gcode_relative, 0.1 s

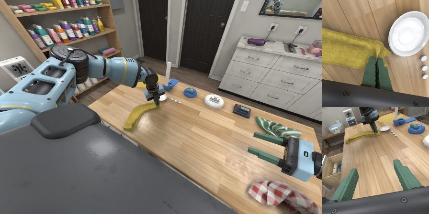R 464 -143 1017, 17 92 -34, 98 -18 -2, 68. L 560 335 877, 15 -9 -98, 81 -56 18, 3. Base. Head 32 47. Camera 136 42 1392, 58 36 -73, 53 -85 0

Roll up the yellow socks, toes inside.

T2 G91 G1 X-2.4 Y1.2 Z2.6 A-1.5 B-2.3 C0.0 S3.3
